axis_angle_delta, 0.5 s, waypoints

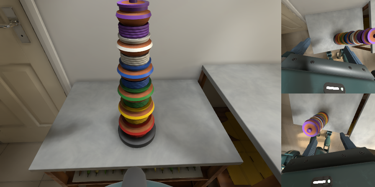R 430 -73 505, 3 2 -100, 41 -91 0, 76. L 428 191 476, 39 -16 -91, -38 -92 0, 110. Base. Camera 113 -3 492, 74 -3 -67, -4 -100 0

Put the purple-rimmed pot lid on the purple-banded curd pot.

right position: 0.0 -8.2 -1.8; rotation: -0.05 -0.02 -1.00 5.7; gripper: 11.0
left position: 0.0 0.0 0.0; rotation: 0.51 0.69 -0.51 0.1
